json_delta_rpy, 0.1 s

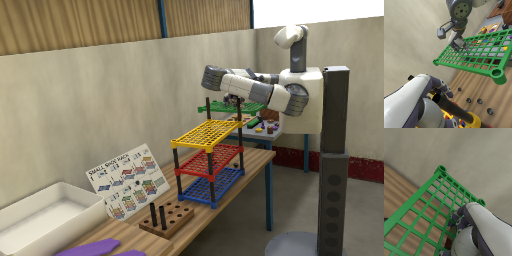R 481 -449 353, 0 0 -100, 96 -28 0, 32, tips 15 14 124, 16 76 125, 6 45 62, -10 43 56, -22 42 51. L 371 -170 433, 9 -10 -99, -69 71 -13, 37, tips 15 -19 125, 24 -72 126, 6 -71 125, -9 -40 64, -21 -39 58. Base. Camera 50 1474 848, 33 -89 -30, -94 -32 -10

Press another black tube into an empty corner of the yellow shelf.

{"right": {"grip": 0.18}, "left": {"position": {"x": 0.6, "y": 1.8, "z": 21.5}, "rotation": {"roll": 1.2, "pitch": 1.3, "yaw": 0.0}, "grip": 0.36, "ring": {"ring_x": -1.0, "ring_y": 0.1, "ring_z": 1.5}, "little": {"little_x": -0.1, "little_y": 0.1, "little_z": 1.2}}}
